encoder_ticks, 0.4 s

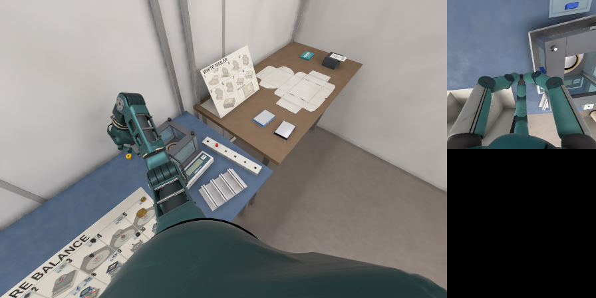R joints -13 50 69 38 -100 123, 602 188 198, -1 -1 -100, -12 -99 1, 10, tips 0 -13 152, 11 6 152, -12 7 152. Torso joints 746. Base. Camera 100 -22 781, 56 -18 -81, -30 -95 0
1900,2612,2830,2477,906,3450,10,0,-13,152,11,6,152,-12,7,152,746,0,0,2048

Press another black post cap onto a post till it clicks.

1932,2741,2633,2422,1033,3511,0,0,1,144,-9,-5,139,8,-5,139,745,0,0,2048
